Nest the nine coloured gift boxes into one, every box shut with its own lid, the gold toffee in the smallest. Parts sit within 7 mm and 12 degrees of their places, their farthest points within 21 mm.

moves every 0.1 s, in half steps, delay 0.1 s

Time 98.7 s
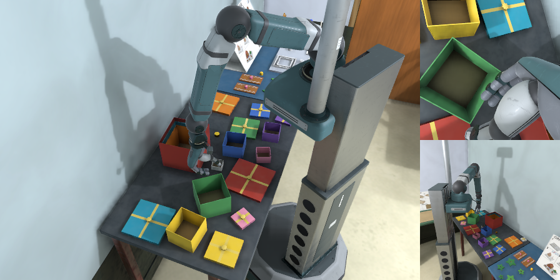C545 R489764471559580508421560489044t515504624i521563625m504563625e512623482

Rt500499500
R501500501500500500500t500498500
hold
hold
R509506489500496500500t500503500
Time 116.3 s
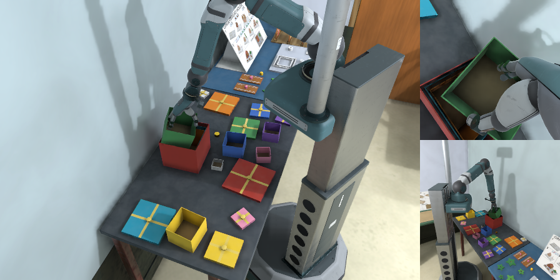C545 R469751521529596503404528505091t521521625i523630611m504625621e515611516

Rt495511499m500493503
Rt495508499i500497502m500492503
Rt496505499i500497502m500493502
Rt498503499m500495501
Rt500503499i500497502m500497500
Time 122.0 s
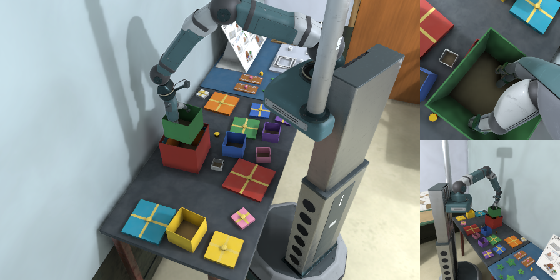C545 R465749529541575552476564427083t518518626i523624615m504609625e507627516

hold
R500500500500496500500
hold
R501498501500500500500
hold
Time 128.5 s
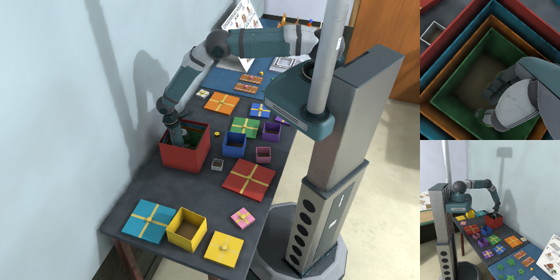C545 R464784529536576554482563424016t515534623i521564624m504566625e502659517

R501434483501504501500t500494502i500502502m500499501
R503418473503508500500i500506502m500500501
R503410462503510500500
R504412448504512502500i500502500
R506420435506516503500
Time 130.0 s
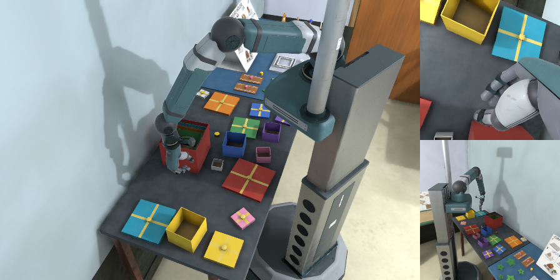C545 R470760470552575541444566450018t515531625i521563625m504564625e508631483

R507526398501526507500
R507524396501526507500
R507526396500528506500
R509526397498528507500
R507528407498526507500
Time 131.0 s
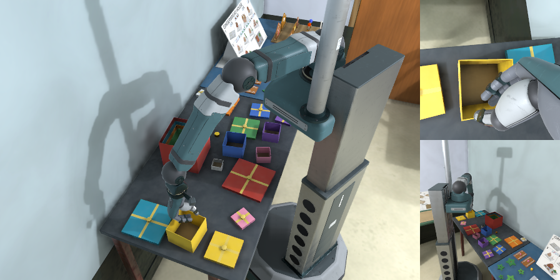C545 R474774425558579517424561478018t515531625i521563625m504564625e515649459

hold
hold
R499518501
R499538501
R500560503
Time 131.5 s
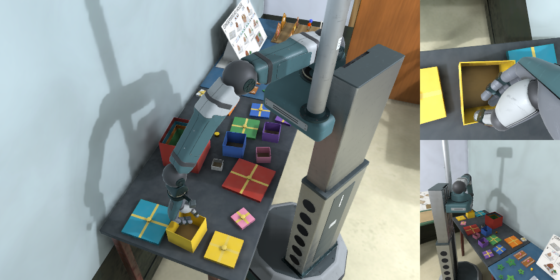C545 R473776424558580517423560478018t515531625i521563625m504564625e515651459

R499568501
R501570501
R501562501
R501550501
R500538500
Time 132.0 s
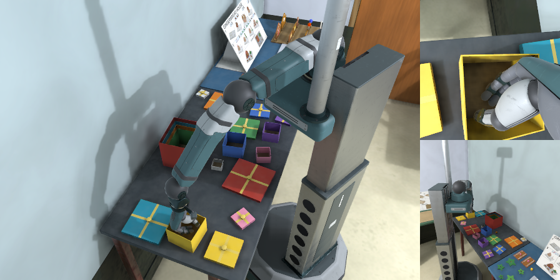C545 R473793425558580517424561478018t515531625i521563625m504564625e516668459

R500522500
hold
hold
hold
Rt501490500
Rt502486501
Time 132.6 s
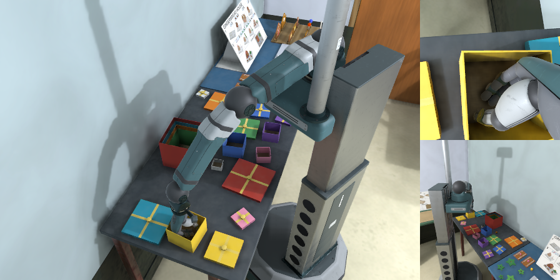C545 R473797425558580517423560478018t515530625i521563625m504564625e516674460

Rt502485501
Rt500485500
Rt499486499
Rt499487499
hold
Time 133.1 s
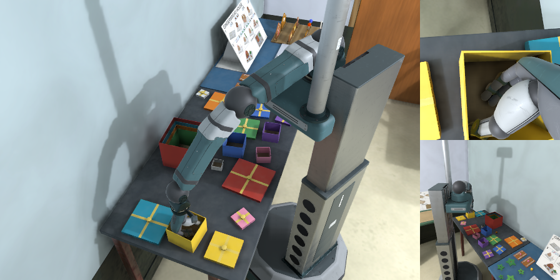C545 R473797425558580517423560478039t516509625i521563625m504564625e516674460

Rt500494499
Rt501495499
Rt501495500
hold
Rt501497501
R501498501t501496500
R500486506t501495500
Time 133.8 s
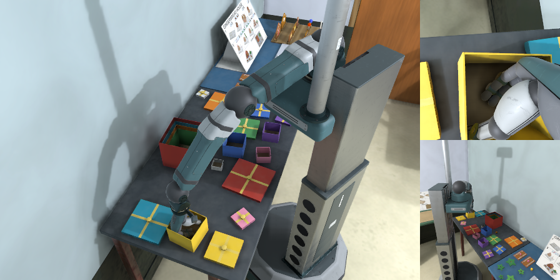C545 R473797425558580517423560478043t516505625i521563625m504563625e516674460

R499468511500498500500t500492499
R499452528t500490499
R498440545500496500500t500488498
R496436566500494500500t500487497
R495436580500492500500
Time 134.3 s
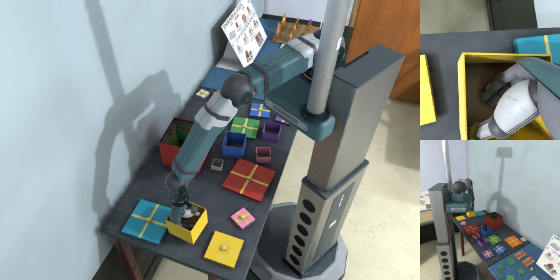C545 R473788430557580518423560476043t516504625i521563625m504563625e513661461

R496436590501492499500t501485497
R497438592501494499500t503485498
R496438590501494499500t504487498
R494438592501494499500t500488498
R494438592501494499500
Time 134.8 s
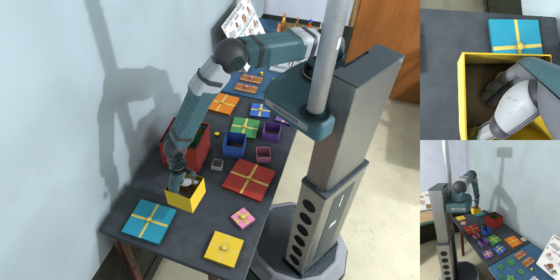C545 R472771453556580521425560472045t517503625i521563625m504563625e509639473

R494440592500494500500
R494440592500494500500
R494440592
R494448595500496497500
R496460599500494497500
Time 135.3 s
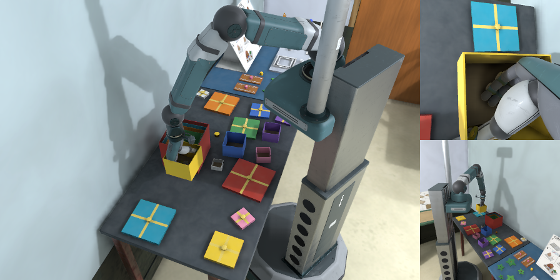C545 R470755477555580524426559468045t517503624i521563625m504563625e510623488

R495478605500494500500
R495492607500496500500
R494500609500496500500
R492504607500494500500
R494506597500494500500
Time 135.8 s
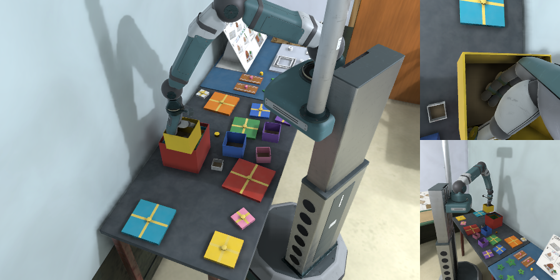C545 R468750505554580526428560465045t516503624i521563625m504563625e510619505

R496508585500496500500
R497510562
R498510542500498500500
R499506523500498500500
hold
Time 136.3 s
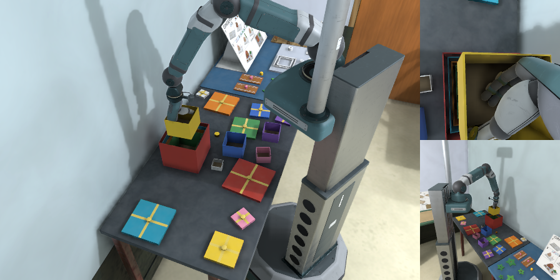C545 R467753525553580528429560463045t516503624i521563625m504563625e510622517

hold
hold
R497520500
R496544498
R496566498
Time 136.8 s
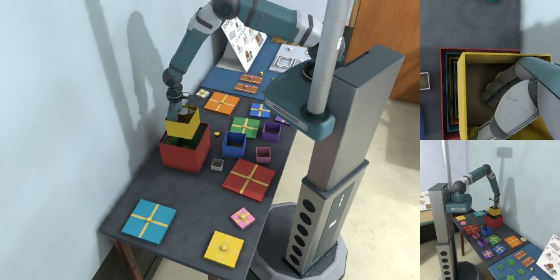C545 R467756526553580528429560463045t517503624i521563625m504563625e509623517

R497578500
R500584500
R500584500
R503584500
R503584500
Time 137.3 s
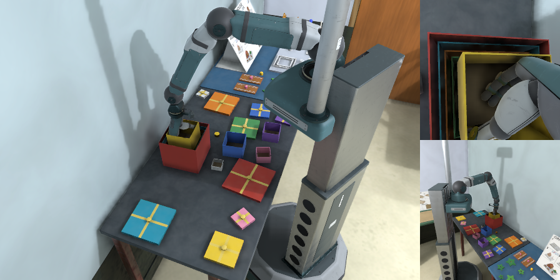C545 R466776525554580528430560463045t517503624i521563625m504563625e504640518

R503576500
R503566500
R503550500
R503536500
R500518500
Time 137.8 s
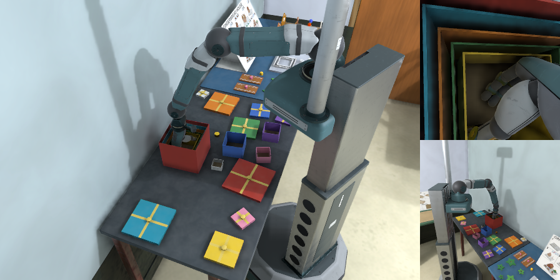C545 R467794525553580528429560463045t517503624i521563625m504563625e502659518

hold
Rt500490498
hold
Rt499502500
Rt499511501
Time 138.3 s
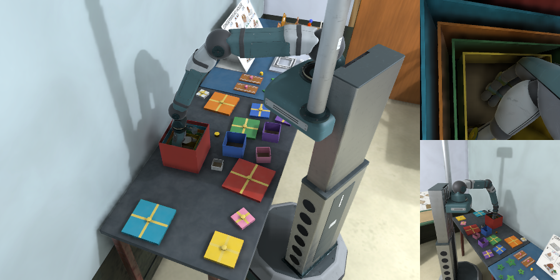C545 R467795525552581528428559463046t516502624i521563625m504562625e502659518

R501500499t499496501
Rt499505500
Rt500510499
R501498501t499509499
Rt500513500
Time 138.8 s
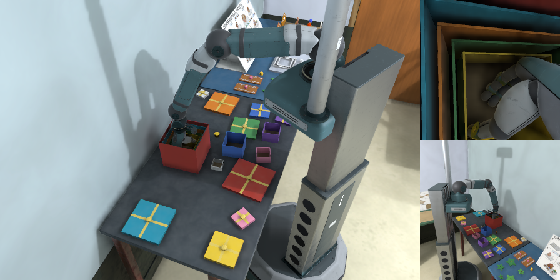C545 R467795525552580528429559463036t515511624i521563625m504563625e502659518

R500498500t500514500
Rt500514500
Rt500504500i500498500m500499500
Rt501508498i500494498m500497499
R500496500t500502500i500499500m499500500
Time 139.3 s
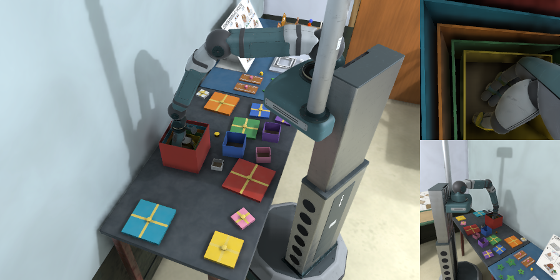C545 R467794525553580528429560463022t515526624i521562625m504563625e502659518

R501478501t500509498i500497499m500499499
R501456501t499501501i500504501m500502501
R500428500t500504499i500499500m500499500
R500406500t500497501i500503501m500502501
R500392500t500499501i500502501
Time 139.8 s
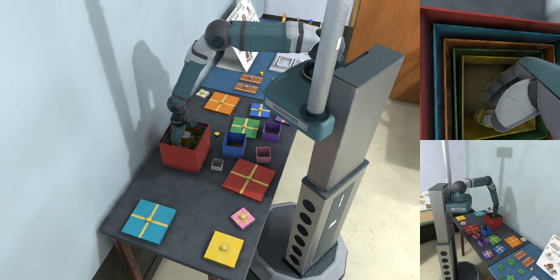C545 R467783525553580528429560463014t515532624i521561625m504562625e503651518

R500388500t500498501
R500390500
R500396500
R501416499
R500440500
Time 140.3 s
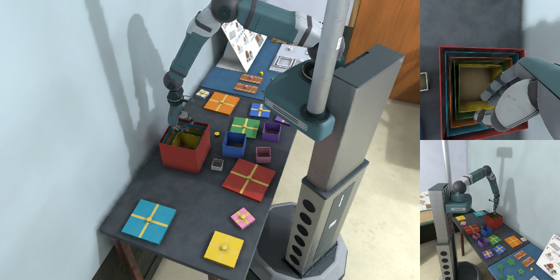C545 R467755525552580528429560463018t515530625i521563626m504564625e508626517

R500470500
R499490501
hold
hold
Ri500501500
Rt500496501i500507501m500496498
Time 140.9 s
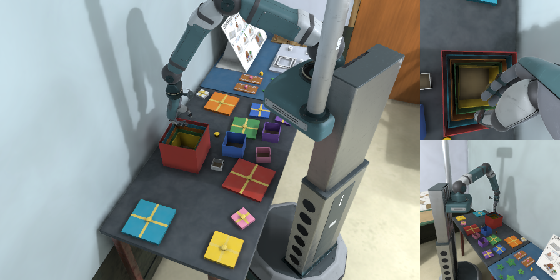C545 R467750525553580528429560463018t515530625i521563626m504564625e511620517

Rt499483502i498520502m501485486
Rt500470501i496530501m501479468
Rt500466499i495535497m501486459
Rt501475498m501496466
Rt501483497i498513497m501499482
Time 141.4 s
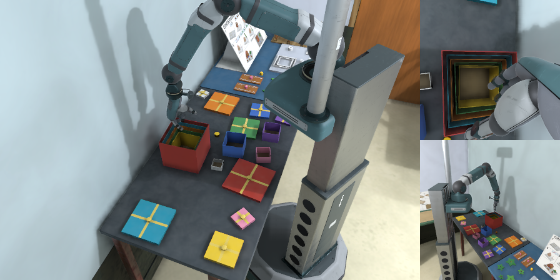C545 R467750525553580528429560463056t515500626i517597626m505543589e511620517

Rt500492498m501498493
Rm500499495
R501498501t499507501i499495502
R507490505500502503500t500512501i500488501m500501498
R512482510501506507500t500512501i500488501
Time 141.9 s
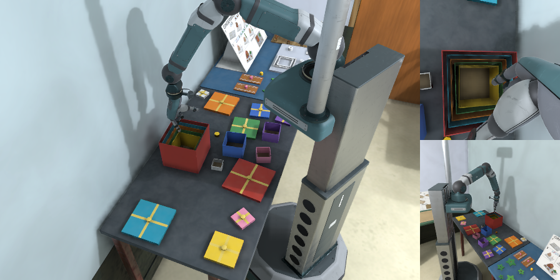C545 R467750526553580528429560463066t515492624i515602625m506543574e511620517

R519488518502514511500t500510497i500488496
R527504527502520517500t500510492i500489489
R533520533502524520500t500512484i500487482
R537530537502528523500t501510485i501490486
R538532538503530524500t501509490i500498495
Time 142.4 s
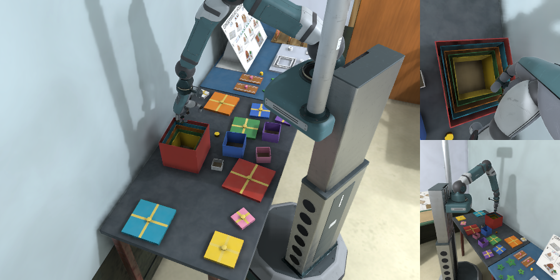C545 R473751531546586522417550476035t516512614i516579612m506544574e514614520

R539532540503528524500t499503498i500498499m500500499
R541532539503528524500t500502498i500497499m500499500
R541534539503528524500t499500500i500499499m500500499
R539538540503530524500t500504499i500496499m500500498
R539546540502530526500t500500499i500499499m500501500
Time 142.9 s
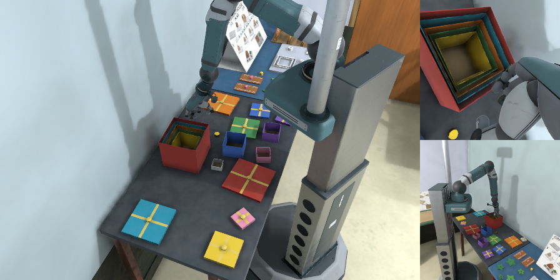C545 R482760541530594514405530502027t516517608i516576608m506543574e516615529

R539560540505528526500t500502500i501494498m500500499
R541574539505528526500t501500499i500501500m500500502
R541584539503528524500i500501500m500500501
R538588538503528524500
R534584534505524523500
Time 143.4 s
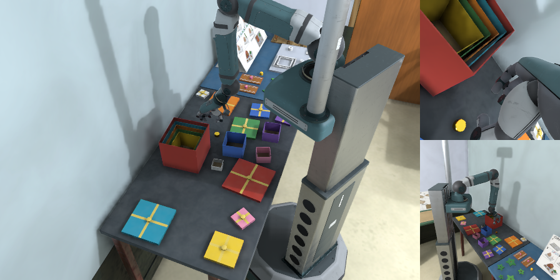C545 R492778551512599510404508528025t516519607i516574607m506544574e513632541

R528574528503520519500
R519558518502514514500
R511542512502508509500
R505522506
hold
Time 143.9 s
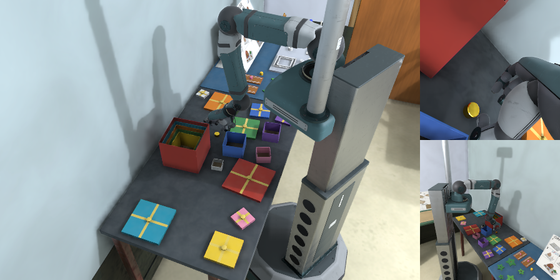C545 R497794556500599511409495541025t517519607i516574607m506544574e513654548

hold
R500516500t500505500i500495501
R499534501
R499542501
R501538501i501495500
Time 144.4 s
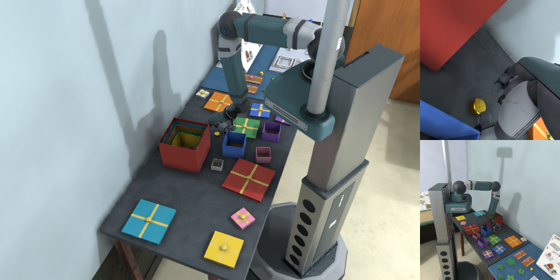C545 R496798556500599511409495540019t517523607i517570608m506544574e514659549

R503524500i501494500
R500508500t501502500
Rt501503500i501494500
Rt501504500i501494500
Rt500504500i500494500
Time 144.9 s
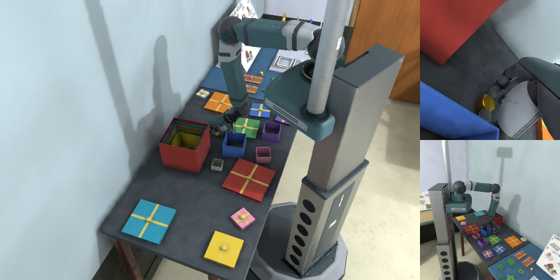C545 R496803556500599511409495540013t517526607i518563608m506544574e514664549

Rt500500499i500499499
Rt500502498i500498497m500500498
Rm500500497
Rt500504499i500496498m500500497
Rm500500497
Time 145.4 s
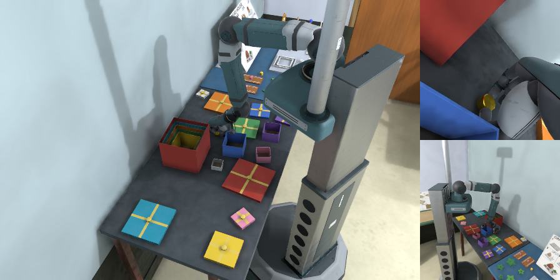C545 R496802556500599511409495540010t518528606i518562607m506544572e514664549

R501498499t500502500m500500497
R501484499i501496499m500500497
R501468499
R504448496m500500497
R510432491
R524420478500498500500
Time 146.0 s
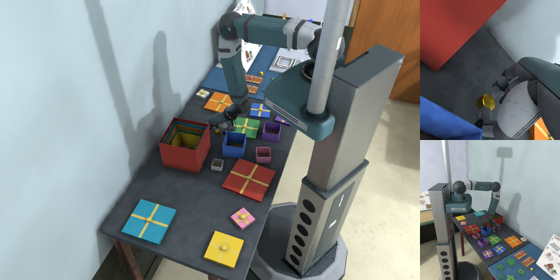C545 R497796556500599511409495540010t518528607i518562608m506544568e514658549

R536418462
R547436441497494500500
R550460424497488500500
R541482408499482499500
R524494399497476500500
